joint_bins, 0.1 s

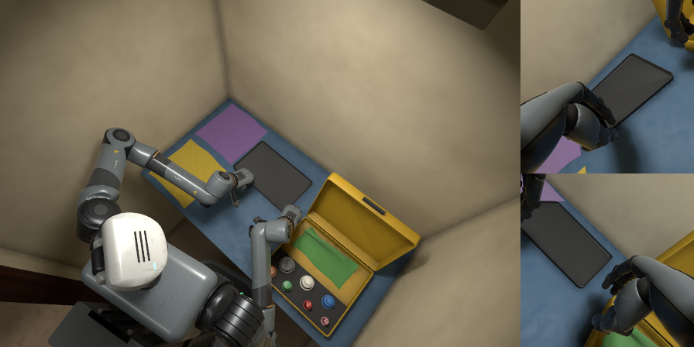R joints -12 20 -26 129 -7 -77 33, 448 -182 105, 0 0 -100, 100 -6 0, 45, tips 17 16 124, 26 77 125, 6 77 125, -13 40 67. L joints 61 51 -94 121 18 -63 87, 487 26 103, 1 5 -100, -95 31 0, 5, tips 17 -36 124, 24 -58 125, 6 -57 124, -13 -40 67. Torso joints 731. Camera 102 -263 1261, 37 21 -91, 50 -87 0

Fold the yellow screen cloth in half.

129 127 127 127 127 128 129 119 128 128 128 128 128 128 128 128 128 128 128 128 128 128 128 128 128 128 128 12 128 128 128 128 128 128 128 128 128 128 128 128 128
